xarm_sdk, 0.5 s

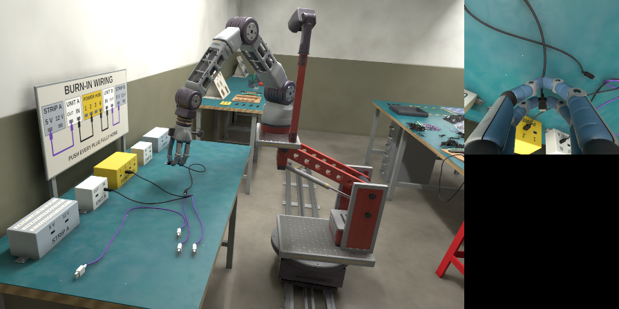R 690 509 82, 15 10 -98, -58 82 0, 0, tips 18 -2 147, 18 7 147, -18 14 146, -18 -11 146. Base. Camera 401 1726 570, 5 -94 -34, -99 -8 6
arm.set_servo_cartesian([689.6, 508.9, 82.1, -179.7, 10.6, -144.8])
arm.set_gripper_position(0)
arm.move_thumb(18.1, -2.1, 146.8)
arm.move_index(18.4, 7.0, 147.2)
arm.move_middle(-18.4, 13.7, 145.9)
arm.move_ring(-18.4, -11.4, 145.7)
base.move(0.0, 0.0, 0.0)

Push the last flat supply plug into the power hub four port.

arm.set_servo_cartesian([782.9, 490.9, 54.2, -180.0, 14.7, -180.8])
arm.move_thumb(18.3, 29.1, 124.8)
arm.move_index(18.4, -36.7, 113.7)
arm.move_middle(-18.4, -27.3, 118.3)
arm.move_ring(-18.4, 28.7, 117.4)
